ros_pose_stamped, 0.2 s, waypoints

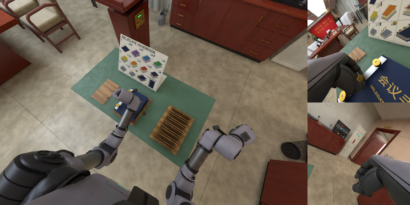R 477 -337 223, 31 -26 -91, 70 -59 41, 15, tips 15 31 125, 22 61 125, 5 62 125, -12 62 121, -31 63 110. L 421 376 81, -1 -1 -100, -31 -95 1, 16, tips 17 -32 124, 22 -63 125, 5 -61 124, -11 -40 64, -27 -38 57. Base. Camera 212 25 807, 35 17 -92, 43 -90 0
right_pose: {position: {x: 0.4769, y: -0.3367, z: 0.2233}, orientation: {x: 0.887, y: 0.413, z: 0.090, w: 0.187}}
right_gripper: {position: 0.0152}
right_thumb: {thumb_x: 0.0152, thumb_y: 0.0314, thumb_z: 0.1248}
right_index: {index_x: 0.0217, index_y: 0.0613, index_z: 0.1255}
right_middle: {middle_x: 0.0050, middle_y: 0.0618, middle_z: 0.1255}
right_ring: {ring_x: -0.0121, ring_y: 0.0621, ring_z: 0.1215}
right_little: {little_x: -0.0314, little_y: 0.0629, little_z: 0.1095}
left_pose: {position: {x: 0.4205, y: 0.3761, z: 0.0807}, orientation: {x: 0.988, y: -0.156, z: -0.002, w: 0.003}}
left_gripper: {position: 0.0155}
left_thumb: {thumb_x: 0.0168, thumb_y: -0.0318, thumb_z: 0.1239}
left_index: {index_x: 0.0219, index_y: -0.0634, index_z: 0.1251}
left_middle: {middle_x: 0.0050, middle_y: -0.0611, middle_z: 0.1240}
left_ring: {ring_x: -0.0114, ring_y: -0.0401, ring_z: 0.0636}
left_little: {little_x: -0.0272, little_y: -0.0380, little_z: 0.0575}
base: {forward: 0.0000, left: 0.0000, turn_left: 0.000}

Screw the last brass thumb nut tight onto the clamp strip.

right_pose: {position: {x: 0.4771, y: -0.3360, z: 0.2234}, orientation: {x: 0.887, y: 0.412, z: 0.091, w: 0.187}}
right_gripper: {position: 0.0157}
right_thumb: {thumb_x: 0.0152, thumb_y: 0.0315, thumb_z: 0.1247}
right_index: {index_x: 0.0215, index_y: 0.0615, index_z: 0.1255}
right_middle: {middle_x: 0.0050, middle_y: 0.0624, middle_z: 0.1254}
right_ring: {ring_x: -0.0122, ring_y: 0.0612, ring_z: 0.1211}
right_little: {little_x: -0.0312, little_y: 0.0629, little_z: 0.1095}
left_pose: {position: {x: 0.4210, y: 0.3774, z: 0.0817}, orientation: {x: 0.870, y: -0.493, z: 0.001, w: 0.004}}
left_gripper: {position: 0.0005}
left_thumb: {thumb_x: 0.0188, thumb_y: -0.0681, thumb_z: 0.1060}
left_index: {index_x: 0.0199, index_y: -0.0424, index_z: 0.1161}
left_middle: {middle_x: 0.0050, middle_y: -0.0463, middle_z: 0.1166}
left_ring: {ring_x: -0.0114, ring_y: -0.0401, ring_z: 0.0589}
left_little: {little_x: -0.0272, little_y: -0.0380, little_z: 0.0547}
base: {forward: -0.0002, left: 0.0001, turn_left: 0.000}
